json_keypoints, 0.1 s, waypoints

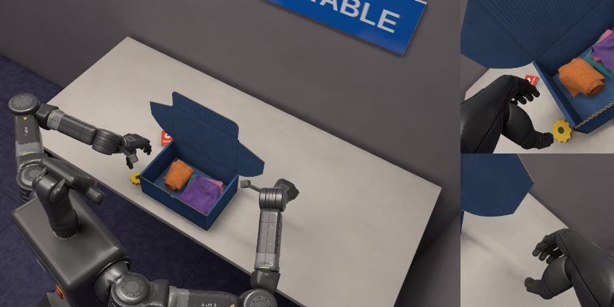R 604 -225 977, 6 2 -100, 96 28 7, 40, tips 14 19 124, 21 74 126, 4 74 125, -13 74 122, -27 77 110. L 379 248 939, 0 0 -100, -99 -16 0, 69, tips 15 -5 124, 21 -89 126, 4 -89 125, -13 -89 121, -27 -89 109. Base. Camera -91 -637 2297, 43 40 -81, 72 -69 4
{"right": {"points": [596.8, -227.9, 1096.9, 575.7, -233.5, 975.2, 633.1, -216.9, 979.2], "thumb": [14.5, 19.4, 124.3], "index": [21.3, 74.3, 125.6], "middle": [4.0, 74.4, 125.5], "ring": [-12.8, 74.4, 121.9], "little": [-27.5, 76.6, 109.5]}, "left": {"points": [378.1, 248.4, 1058.8, 334.8, 241.4, 938.6, 422.4, 255.4, 939.0], "thumb": [14.6, -5.0, 124.5], "index": [21.1, -88.7, 125.7], "middle": [4.0, -88.7, 125.3], "ring": [-12.5, -89.3, 121.3], "little": [-26.9, -89.3, 109.1]}, "base": [0.0, 0.0, 0.000]}

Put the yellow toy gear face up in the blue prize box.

{"right": {"points": [596.7, -228.2, 1097.0, 575.5, -233.7, 975.2, 633.2, -217.0, 979.3], "thumb": [14.7, 19.8, 124.3], "index": [21.2, 73.7, 125.6], "middle": [4.0, 74.0, 125.5], "ring": [-12.8, 74.0, 121.9], "little": [-27.4, 75.9, 109.5]}, "left": {"points": [372.6, 258.9, 1018.3, 327.3, 245.0, 898.2, 418.6, 272.5, 898.4], "thumb": [14.6, -2.1, 124.5], "index": [21.1, -91.6, 125.7], "middle": [3.9, -91.6, 125.3], "ring": [-12.5, -92.2, 121.3], "little": [-27.6, -93.8, 107.5]}, "base": [-0.3, 0.7, 0.000]}
